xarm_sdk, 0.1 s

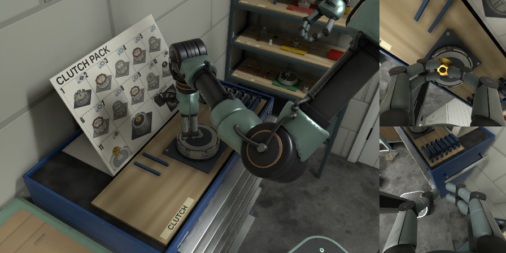R 490 -138 171, 9 70 -71, 99 -13 0, 12, tips 0 -15 145, 12 14 147, -12 14 146. L 410 422 95, 0 1 -100, 88 -48 0, 11, tips 0 16 129, 12 -12 131, -12 -12 131. Base. Camera -171 842 757, 60 -44 -67, -59 -81 1
right.set_servo_cartesian([489.9, -138.1, 170.9, 179.9, -44.7, 82.7])
right.set_gripper_position(80)
right.move_thumb(0.0, -15.0, 145.5)
right.move_index(11.5, 14.1, 146.8)
right.move_middle(-11.5, 13.8, 146.2)
left.set_servo_cartesian([410.1, 422.4, 94.8, -179.9, -0.4, 61.2])
left.set_gripper_position(73)
left.move_thumb(0.0, 16.1, 128.9)
left.move_index(11.5, -11.8, 131.0)
left.move_middle(-11.5, -11.9, 130.8)
base.move(0.0, 0.0, 0.0)

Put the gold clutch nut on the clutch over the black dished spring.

right.set_servo_cartesian([490.1, -138.8, 170.6, 180.0, -44.8, 82.7])
right.move_thumb(0.0, -15.1, 145.5)
right.move_index(11.5, 14.2, 146.8)
left.set_servo_cartesian([411.2, 389.2, 90.3, -179.9, -0.3, 61.1])
left.set_gripper_position(0)
left.move_thumb(0.0, 11.5, 126.9)
left.move_index(11.5, -7.4, 128.5)
left.move_middle(-11.5, -7.6, 128.7)
base.move(0.1, -0.1, 0.0)
